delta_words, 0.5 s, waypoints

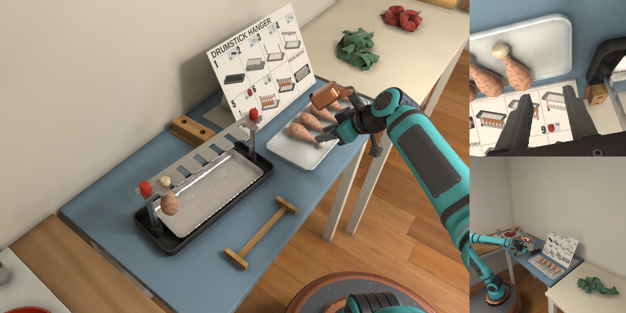R 247 716 758, -54 73 42, -62 0 -79, 34. Camera 838, 0 73 69, 100 0 0

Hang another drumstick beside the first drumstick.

R right 40 down 57 away 48 tipnear 1 tipright 1
